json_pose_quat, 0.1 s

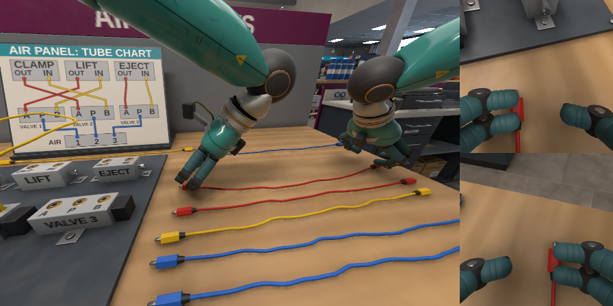R 558 -367 875, 33 -55 -77, -87 -49 -2, 34, tips 0 -29 129, 12 22 131, -12 22 130. L 476 85 876, 12 61 -79, 99 -15 3, 34, tips 0 29 129, 12 -23 131, -12 -22 131. Base. Head 0 26. Camera 200 0 1058, 90 0 -43, 0 -100 0
{"right": {"position": [0.558, -0.367, 0.875], "rotation": [0.162, 0.810, -0.478, 0.300], "gripper": 0.034, "thumb": [0.000, -0.029, 0.129], "index": [0.012, 0.022, 0.131], "middle": [-0.012, 0.022, 0.130]}, "left": {"position": [0.476, 0.085, 0.876], "rotation": [0.203, -0.713, -0.619, -0.257], "gripper": 0.034, "thumb": [0.000, 0.029, 0.129], "index": [0.012, -0.023, 0.131], "middle": [-0.012, -0.022, 0.131]}, "base": [0.000, 0.000, 0.000], "head": [0.001, 0.449]}

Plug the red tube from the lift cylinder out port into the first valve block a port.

{"right": {"position": [0.556, -0.370, 0.874], "rotation": [0.169, 0.814, -0.475, 0.288], "gripper": 0.025, "thumb": [0.000, -0.023, 0.129], "index": [0.012, 0.019, 0.131], "middle": [-0.012, 0.018, 0.131]}, "left": {"position": [0.472, 0.086, 0.875], "rotation": [0.213, -0.718, -0.616, -0.244], "gripper": 0.025, "thumb": [0.000, 0.023, 0.129], "index": [0.012, -0.018, 0.131], "middle": [-0.012, -0.018, 0.131]}}
